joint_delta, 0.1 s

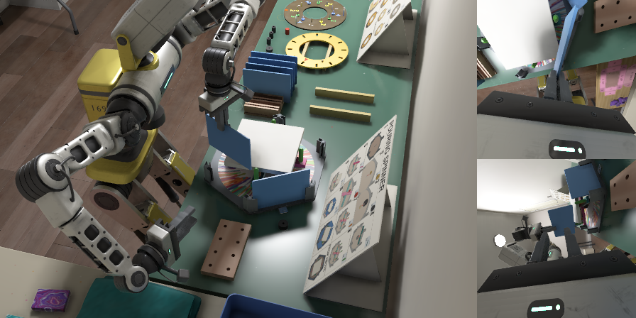R joints 21 116 -73 106 -155 -85 -52, 268 -372 191, 39 92 0, 0 0 -100, 30. L joints 123 1 -92 101 122 -83 66, 281 -78 229, 0 1 -100, -51 -86 -1, 3. Torso joints 349. Base. Camera 611 -1177 1227, -18 69 -70, 98 21 -5

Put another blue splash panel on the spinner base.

R500500500500500500500500 L479429488448475520488497 B500500500
